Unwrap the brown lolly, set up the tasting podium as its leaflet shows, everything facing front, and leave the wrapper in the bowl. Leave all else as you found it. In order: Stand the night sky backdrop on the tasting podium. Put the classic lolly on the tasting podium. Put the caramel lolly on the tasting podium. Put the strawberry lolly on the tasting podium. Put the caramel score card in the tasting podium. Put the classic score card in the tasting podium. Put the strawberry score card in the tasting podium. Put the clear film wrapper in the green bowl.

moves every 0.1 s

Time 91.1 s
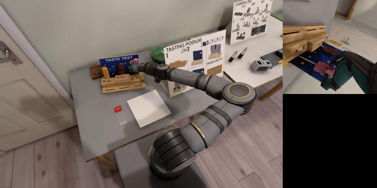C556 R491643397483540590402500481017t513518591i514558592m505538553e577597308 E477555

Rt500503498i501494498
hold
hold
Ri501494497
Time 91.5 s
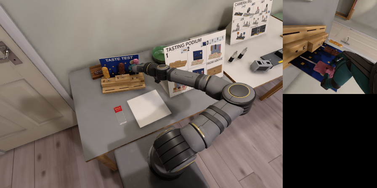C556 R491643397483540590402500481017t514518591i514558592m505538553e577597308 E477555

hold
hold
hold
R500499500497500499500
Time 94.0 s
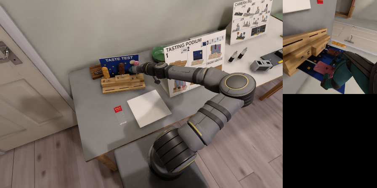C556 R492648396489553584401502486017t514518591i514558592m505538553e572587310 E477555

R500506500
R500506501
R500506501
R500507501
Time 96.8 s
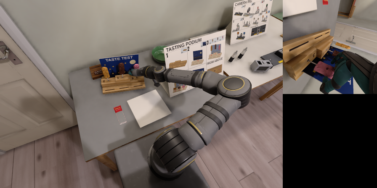C556 R492653396489553584401502486029t512511591i513567592m505537558e573592312 E477555

R500499499m500499504
R501495494
R502487487
R503475479
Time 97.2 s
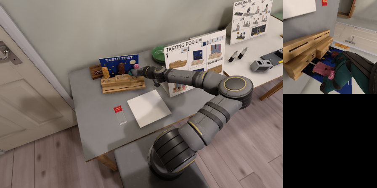C556 R492652394489553584401502486028t513511590i513568592m505536562e574591310 E477555

R503468475
R503472479
R502481485
R501489492
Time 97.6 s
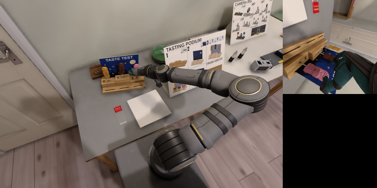C556 R493642387489553584401502486028t513511590i513568592m505536562e575582303 E477555

R501493495
hold
R500498499
hold
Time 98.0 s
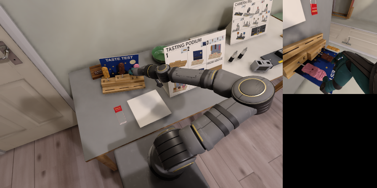C556 R494641385489553584401502486028t513511590i513568592m505536562e575581301 E477555

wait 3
Rt501498504i499503505
Rt503493510i499510511
Rt500485513i499517512
Rt500482510i501516507
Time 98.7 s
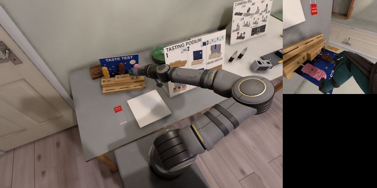C556 R493641385489553584401502486041t515504600i511579603m505536562e575581301 E477555

Rt500485504i501508502
Rt499493500i501503499
Rt499497499
hold
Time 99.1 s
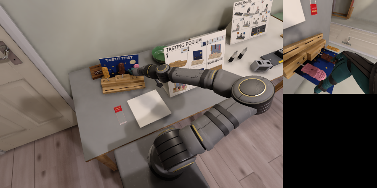C556 R493641385489553584401502486058t513490604i513586605m505536562e575581301 E477555

hold
hold
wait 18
R494483501490501503500
R488466502480501505500
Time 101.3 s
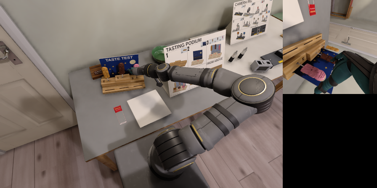C556 R493638385489557581401500486059t513489603i513586605m505536562e574579301 E477555

R480448503469502507500e446436495
R475441503465503507500e436440495
R473436503462506505500e431451497
R471434503462508503500
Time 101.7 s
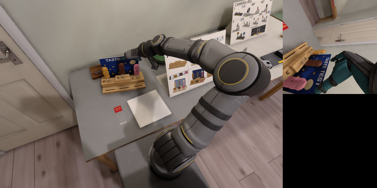C556 R485620385486584552401488494059t513489603i513586605m505536562e554559299 E477555

R470437502462510499500
R470446502463512497500
R470469502465515493500
R470494503467517490500
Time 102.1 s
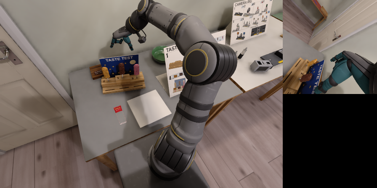C556 R475604385495599513401493513059t513489603i513586605m505536562e536555305 E477555

R468517503469520487500
R467530502472523485500
R466534501476526483500
R466532499480528482500
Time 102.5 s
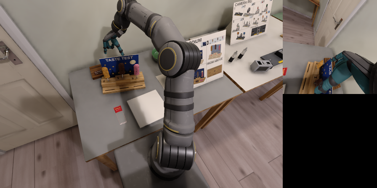C556 R464613384512597479409519537059t513490603i513587605m505536562e524563318 E477555

R466521497485530482500
R468509493490532483500
R469495490495534484500
R471487488499536486500
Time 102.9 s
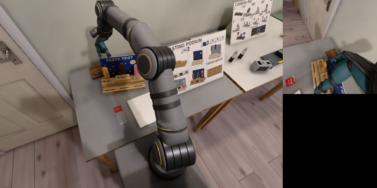C556 R453616381519590461435542564059t513490603i513587605m505536562e509569321 E477555

R472482487502536488500
R474482488505534491500
R480485490506528494500
R486489493505521496500
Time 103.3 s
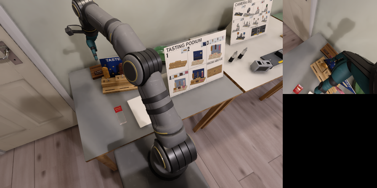C556 R445610378513590459469543585060t513490603i513587604m505536562e500568316 E477555

R493494496503512498500
R497497498
hold
hold
hold
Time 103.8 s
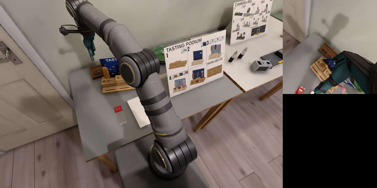C556 R443609377511591460475542587060t513490603i513587604m505536562e498568315 E477555

hold
hold
hold
R502500500
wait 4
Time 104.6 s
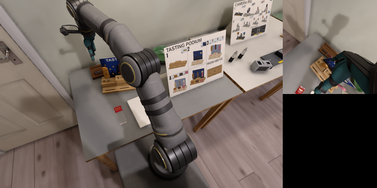C556 R444609377511591460475542587060t513490603i513587604m505536562e498567315 E477555

B504496500
B512488500
B522477501
R502500504 B532468501
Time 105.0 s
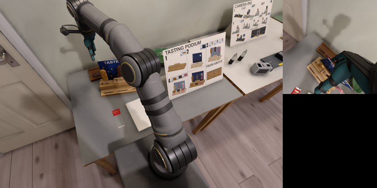C556 R444609377512591460475542587060t513490603i513587604m505536562e498567313 E477555

B540460502
B545455502
B546453502
B545454501
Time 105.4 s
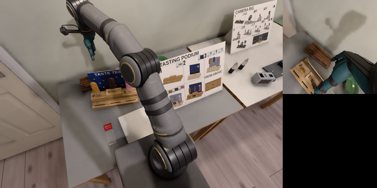C556 R444609377511591460475542587060t513490603i513587604m505536562e497567312 E477555

B542457501
B537463501
B529471501
B518482501
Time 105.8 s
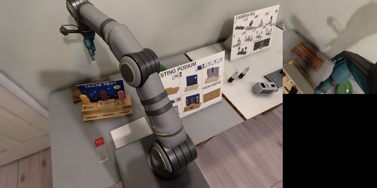C556 R444609376511591459475542587060t513490603i513587604m505536562e498568313 E477555

hold
hold
hold
hold
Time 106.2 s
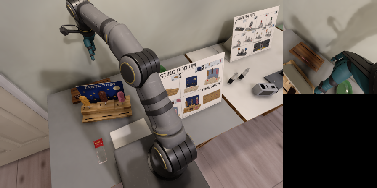C556 R444609377511591460475542587060t513490603i513587604m505536562e498567315 E477555

hold
hold
hold
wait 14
R500518501t500510501i500494501
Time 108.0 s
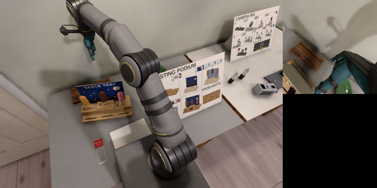C556 R444609377511591460475542587059t513490603i513587604m505536562e498567315 E477555

R500537501t500516501i500489501
R500557501t500515501i500488501
R500564501t500513500i500492499
R500568501t500513500i500493499
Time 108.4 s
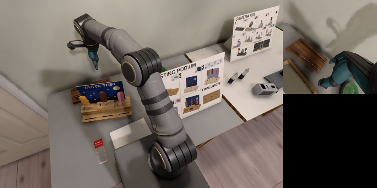C556 R443628377512591459475542587035t513507605i513574606m505536562e499567315 E477555

R500568501t500514500i500491499
R500566501t500512500i500489500
R500562501t500509500i500488500
R500554500t500507500i500488500
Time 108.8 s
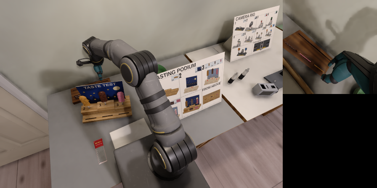C556 R443651377512591459475542587016t513521605i513561605m505536562e498572318 E477555

R500545500t500503499i500495499
R500532500t500499500i500499500
R500521500t500501500i500498500
Rt500508498i501491498m500500499
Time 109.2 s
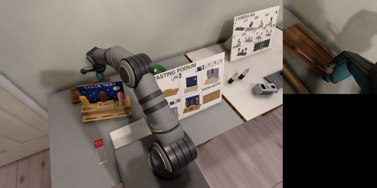C556 R443662377512591460475542587012t513522604i513557605m505536562e496576321 E477555

R501504500t500501500i500499500m500500501
Rt500503499i500497499m500501500
Rt501507498i501493498m500500499
Rt500499500i500500501m500501500
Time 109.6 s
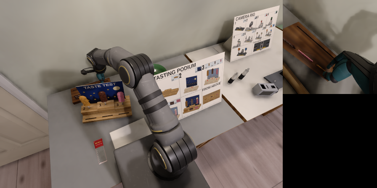C556 R443662377511591460475542587002t513529603i514550603m505537561e496577321 E477555

Rt500504499i500496499m500500499
Rt499495502i499505502m500500501
R501500500t499498502i499502501
R501507501500499500500t500499501i500500501
R501513501t500499500i500501500
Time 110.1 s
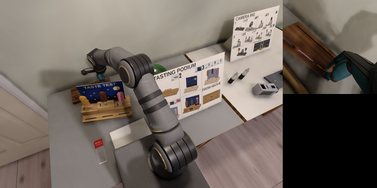C556 R443663377512591460475542587006t513526605i513553605m505536562e496577321 E477555

R501517501i500499500
R500516500t500499500i500501500
R501512500
R500508500
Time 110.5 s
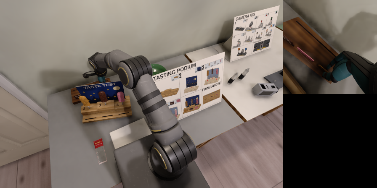C556 R443669377512591460475542587006t513526604i513552605m505537562e495580322 E477555

R501504500
hold
hold
Rt500502500i500498500
Rt500505500i500496500
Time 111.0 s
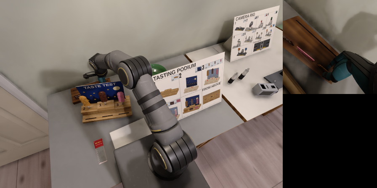C556 R443670377512591460475542587005t513526604i513552605m505537562e494580323 E477555

Ri500495500
Rt500504500i500495500
Rt500504500i501495500
Rt500504500i501495500
